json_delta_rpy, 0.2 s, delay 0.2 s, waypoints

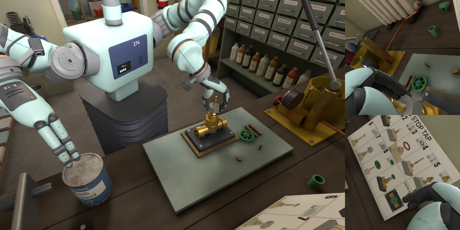R 393 -408 294, 0 0 -100, 100 0 0, 81, tips 13 -10 103, 18 89 104, 3 90 105. L 486 -6 165, 0 0 -100, -75 -66 0, 27, tips 13 -19 105, 20 -58 105, 6 -61 105. Base. Camera 679 -440 533, -49 58 -66, 77 63 -2

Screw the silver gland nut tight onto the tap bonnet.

{"right": {"position": {"x": 0.2, "y": 1.1, "z": 0.4}, "rotation": {"roll": -0.1, "pitch": 0.0, "yaw": 0.0}}, "left": {"position": {"x": 0.3, "y": 0.5, "z": -0.2}, "rotation": {"roll": -0.2, "pitch": 0.2, "yaw": -49.8}, "grip": 0.14, "thumb": {"thumb_x": 1.0, "thumb_y": -14.0, "thumb_z": -3.0}, "index": {"index_x": -1.3, "index_y": 8.7, "index_z": -1.8}, "middle": {"middle_x": 0.0, "middle_y": 8.0, "middle_z": -1.7}}, "base": {"forward": 0.1, "left": -0.4, "turn_left": 0.0}}
